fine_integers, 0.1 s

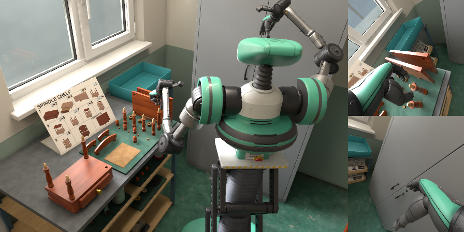R 556 -169 570, 0 0 -100, 100 0 0, 96, tips 15 -12 123, 21 106 124, 4 106 125, -13 107 122, -28 104 102. L 448 400 189, 1 1 -100, -92 -39 -1, 37, tips 15 -21 124, 24 -72 126, 6 -73 125, -10 -40 66, -22 -39 60. Base. Camera -993 400 1112, 82 -5 -57, -4 -100 3
55571,-16863,57046,-22167,-22196,-24,9600,1493,-1202,12307,2112,10564,12424,394,10632,12533,-1255,10667,12163,-2815,10435,10223,44848,39964,18858,-26087,17345,-35,3659,1479,-2098,12414,2383,-7231,12555,631,-7284,12519,-976,-4004,6585,-2152,-3925,6002,0,0,0

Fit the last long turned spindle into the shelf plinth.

55580,-16862,57044,-22167,-22196,-21,9600,1492,-1200,12307,2112,10562,12425,393,10631,12533,-1256,10666,12164,-2815,10434,10224,44833,40088,17711,-26129,17290,-30,3632,1500,-2085,12385,2382,-7174,12527,562,-7227,12538,-978,-4007,6568,-2185,-3914,5932,-10,9,-6
